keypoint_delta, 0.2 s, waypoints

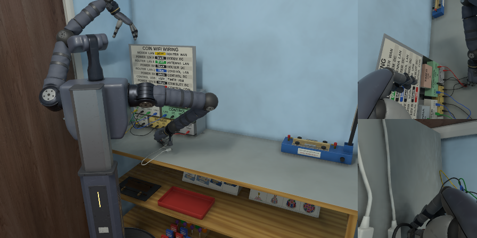R -137 816 1773, 9 76 64, -99 0 13, 0, tips 15 40 125, 16 54 126, 7 44 72, -10 41 64, -21 40 58. L -313 149 1768, -17 97 15, -98 -15 -15, 96, tips 15 12 123, 21 -106 124, 4 -106 125, -13 -107 122, -28 -104 102. Base. Camera 1599, -1 35 94, 100 3 0

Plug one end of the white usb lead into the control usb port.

R495475503500501500500501500t500510497i501489497m500500497r500500497l500500499 L500500500t500500500i500500500m500500500 B500500500
